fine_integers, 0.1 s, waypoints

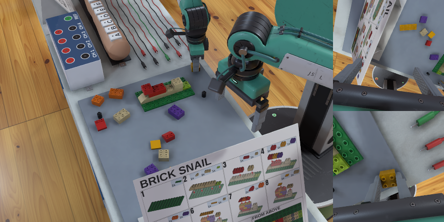R 362 -299 32, -1 1 -100, -51 -86 0, 31. L 601 148 347, 1 0 -100, 0 -100 0, 110. Base. Camera 1057 545 1020, -36 -55 -75, -81 58 -3
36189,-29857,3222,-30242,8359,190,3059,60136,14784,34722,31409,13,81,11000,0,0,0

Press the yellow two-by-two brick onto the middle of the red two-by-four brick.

36201,-29850,3828,-30285,8130,197,0,60129,14763,34723,31426,27,-26,11000,3,17,-1
